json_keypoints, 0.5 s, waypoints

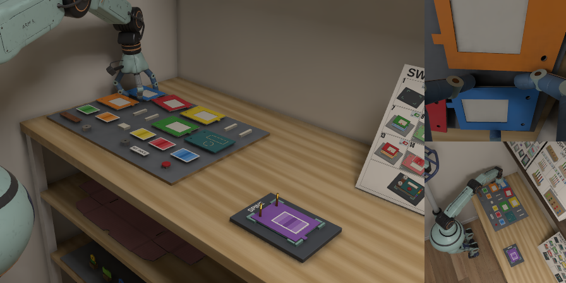R 608 314 15, 7 -2 -100, 43 90 2, 85, tips 0 -36 137, 31 16 136, -69 40 146. Base. Camera -264 -878 580, 64 62 -44, 70 -71 2
{"arm": {"points": [599.3, 316.6, 134.8, 585.4, 267.3, 14.3, 630.9, 361.7, 16.0], "thumb": [0.0, -36.1, 137.0], "index": [31.4, 16.4, 136.4], "middle": [-68.9, 40.0, 145.8]}, "base": [0.0, 0.0, 0.000]}

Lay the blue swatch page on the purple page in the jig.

{"arm": {"points": [599.3, 316.7, 143.7, 588.4, 273.9, 23.4, 627.4, 355.1, 24.7], "thumb": [0.0, -35.7, 137.1], "index": [30.4, 17.4, 136.6], "middle": [-63.8, 35.8, 149.2]}}
